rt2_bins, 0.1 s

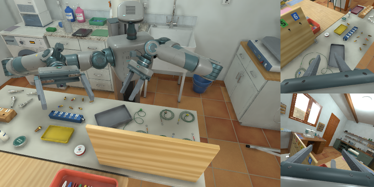R 567 -417 404, 99 12 -7, 14 -96 24, 128. L 420 -178 215, 19 -59 -79, -95 -31 0, 60. Camera 973 -356 750, -67 31 -67, 41 91 1

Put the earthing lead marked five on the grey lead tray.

0 128 128 128 128 128 128 0 132 129 113 129 128 130 135
